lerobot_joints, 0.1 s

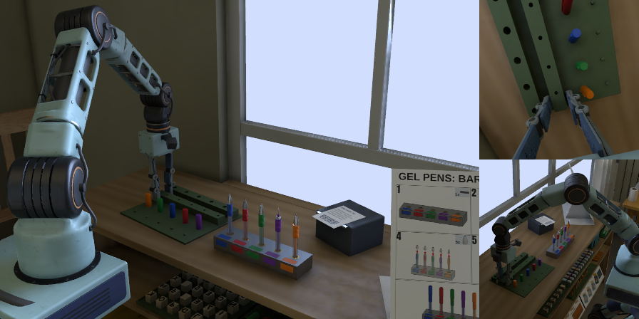R joints -33 45 -15 86 14 50 112, 551 217 31, 0 0 -100, -99 15 0, 32. Torso joints 284. Camera -509 -759 644, 78 52 -34, 56 -83 -1
{"j1.pos": -32.9, "j2.pos": 45.2, "j3.pos": -15.4, "j4.pos": 86.4, "j5.pos": 14.2, "j6.pos": 50.2, "j7.pos": 111.5, "grip.pos": 23, "t1.pos": 284.0}

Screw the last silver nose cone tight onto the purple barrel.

{"j1.pos": -33.0, "j2.pos": 45.3, "j3.pos": -15.3, "j4.pos": 86.1, "j5.pos": 14.2, "j6.pos": 50.3, "j7.pos": 111.7, "grip.pos": 23, "t1.pos": 284.0}
